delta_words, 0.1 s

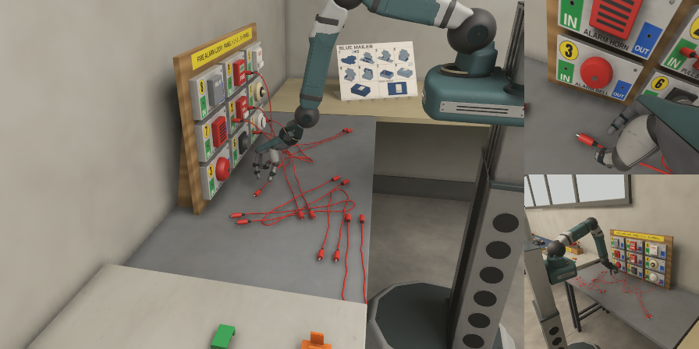R -16 588 1160, -15 94 -29, -85 3 53, 14, tips 15 26 125, 15 67 126, 6 43 74. Base. Camera 1442, -2 45 89, 100 4 0

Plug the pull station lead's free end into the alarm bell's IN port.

R left 12 down 14 near 10 ccw 1 open 1t500501500i500499500m500500500 B500500500
